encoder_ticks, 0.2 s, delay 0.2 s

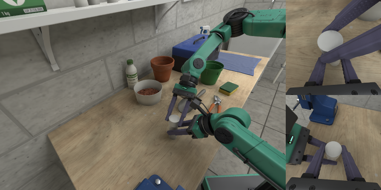R joints 89 67 -118 100 -51 21 -57, 504 -118 106, 43 61 -67, 81 -58 0, 40. L joints 30 11 -50 92 -164 55 19, 505 -122 49, 63 -44 -64, -58 -82 0, 31. Torso joints 837. Camera 594 224 500, 4 -79 -61, -100 1 -8
3056,2810,705,3186,1473,2283,1397,40,2389,2177,1482,3093,177,2670,2260,31,837

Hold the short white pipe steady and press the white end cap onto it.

3024,2798,717,3170,1492,2273,1369,30,2391,2176,1482,3087,178,2667,2257,22,837
